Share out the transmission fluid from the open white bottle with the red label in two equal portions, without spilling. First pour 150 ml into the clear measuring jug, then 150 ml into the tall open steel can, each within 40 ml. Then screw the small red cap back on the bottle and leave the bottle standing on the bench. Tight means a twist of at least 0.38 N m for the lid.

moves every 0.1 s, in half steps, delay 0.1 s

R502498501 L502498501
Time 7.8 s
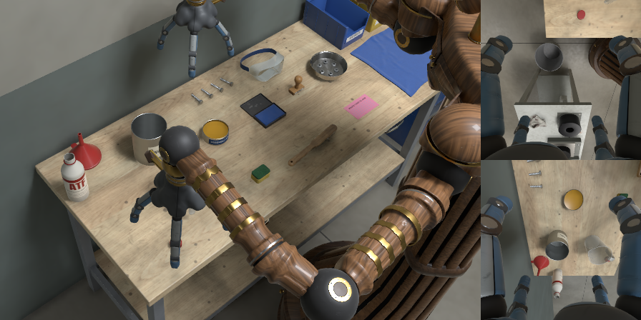C552 R490810598500600500495500400195t500390679i609500679m500609679r391500679e576751657 L489802434500600500505500600195t500610679i610500679m500390679r390500679e565756366

R502502501 L502502501
R504512499e493516494 L504512501e493516504
R504526499e493530494 L504526499e494530505
R502538501e493542494 L502538499e494542505
R502546501e492550493 L502546501e494548507
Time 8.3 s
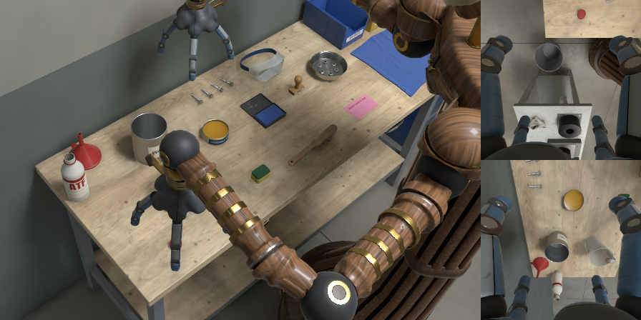C552 R490816598500600500495500400195t500390679i609500679m500609679r391500679e576756657 L489808434500600500505500600195t500610679i610500679m500390679r390500679e565761366

R502554501e493556496 L502554501e494554505
R502546501e493548496 L502546501e494544507
R504538499e493540496 L504536501e496536507
R504532499e493536494 L504532501e494536505
R504534501e493540494 L504536499e494542505
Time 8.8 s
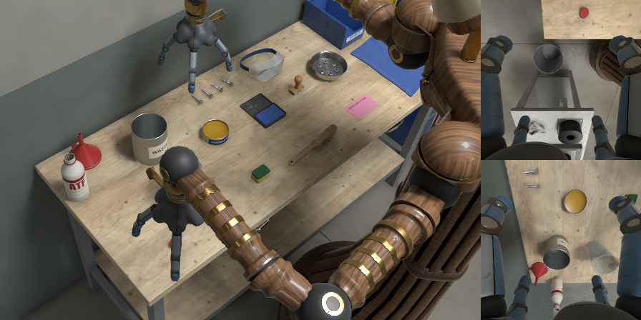C552 R490829598500600500495500400195t500390679i609500679m500609679r391500679e576768657 L489820435500600500505500600195t500610679i610500679m500390679r390500679e565773366

R502538501e493546494 L502540499e494546505
R502542499e493548494 L502542501e494546507
R502544499e493548494 L502544501e494546507
R502544501e495548496 L502544501e494546507
R502540501e493544494 L504540499e496544507
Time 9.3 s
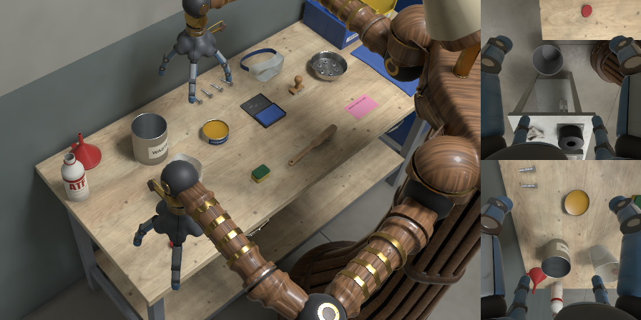C552 R490841598500600500495500400195t500390679i609500679m500609679r391500679e576781657 L489833435500600500505500600195t500610679i610500679m500390679r390500679e565785366

R502534501e493540494 L504532499e494540505
R504524499e493534494 L502522501e494534507
R504510499 L502510501
hold
hold
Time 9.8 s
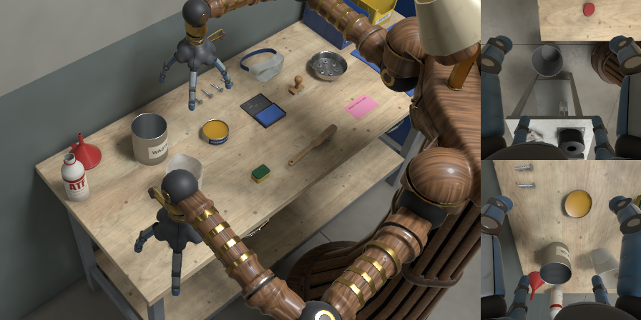C552 R490846598500600500495500400195t500390679i609500679m500609679r391500679e576787657 L489838435500600500505500600195t500610679i610500679m500390679r390500679e565792366

hold
hold
L488510513507500506500t500499500i499500500m500501500r501500500e494496505
R502500501 L475520528513500512500t500493500i493500500m500507500r507500500e500496500
L464526539516500517500t500488500i488500500m500512500r512500500e494516505
L455532547521500521500t500489500i488500500m500512500r512500500
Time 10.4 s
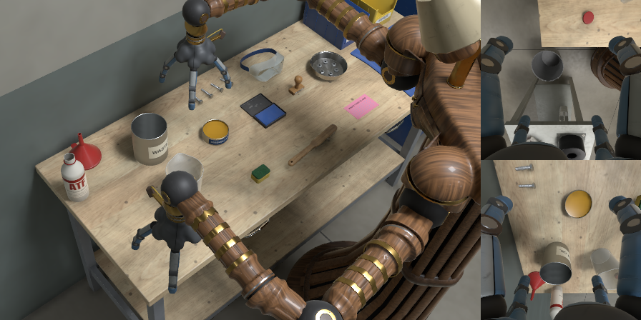C552 R490846598500600500495500400195t500390679i609500679m500609679r391500679e576787657 L485841439494600506505495600191t500605679i605500679m500395679r395500679e565792366

L445536555526500524500t500492500i489500500m500511500r511500500
L438542561528500525500t500495500i489500500m500511500r511500500
L437546565530500527500t500495500i489500500m500511500r511500500
L435546567530498527500t500494500i489500500m500511500r511500500
L435546567530498527500t500493500i489500500m500511500r511500500
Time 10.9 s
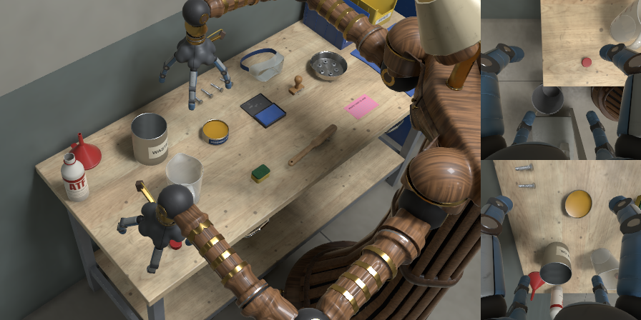C552 R490846598500600500495500400195t500390679i609500679m500609679r391500679e576787657 L467852456474592529509472596159t500592679i587500679m500413679r413500679e564811369

L435546567529500529500t500492500i496500500m500504500r504500500
L435546567529500529500t500491500i496500500m500504500r504500500
L435546565529498529500t500494500i499500500m500501500r501500500
L437546565529498529500t500498500i489500500m500511500r511500500
L438546563529498529500t500501500i499500500m500501500r501500500
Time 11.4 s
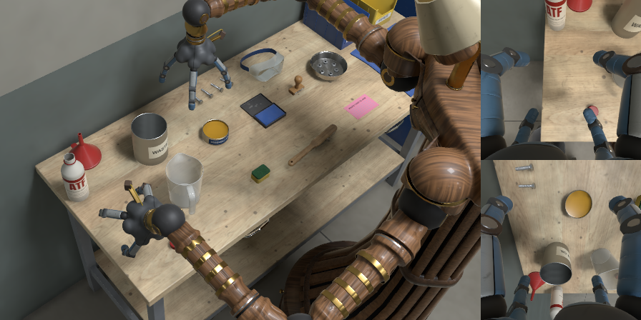C552 R490846598500600500495500400195t500390679i609500679m500609679r391500679e576787657 L448865475454573551518451586140t500581679i579500679m500421679r421500679e563834378

L440546562529498529500t500500499i499500500m500501500r501500500
L443544560529498529500t500496500i504500500m500496500r496500500
L443544559530498527500
L448542556530498527500
L454538549528498527500
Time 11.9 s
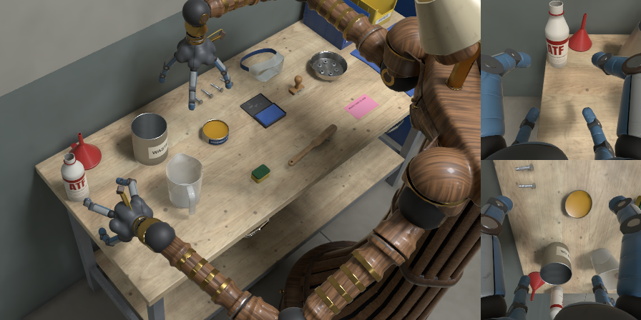C552 R490846598500600500495500400195t500390679i609500679m500609679r391500679e576787657 L430876493440544567531436570136t500578679i577500679m500423679r423500679e563856394

L461534543524498524500
L467530534521498521500
L473526528518498518500
L479520523515496515500
L487516517513496512500
